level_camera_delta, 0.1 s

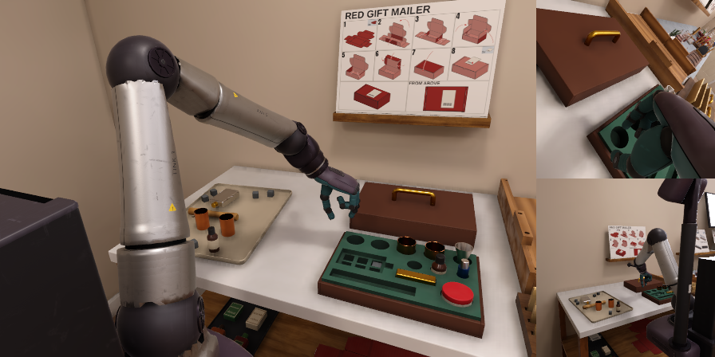R 152 420 750, 3 100 -1, 100 -3 -1, 19, tips 15 23 124, 15 71 125, 6 43 74, -10 40 66, -22 39 59. Base. Camera 521, -3 39 92, 100 7 0

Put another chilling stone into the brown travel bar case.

R470500556501475502501t500500500i500500500m500500500r500500499l500500500 B500500500
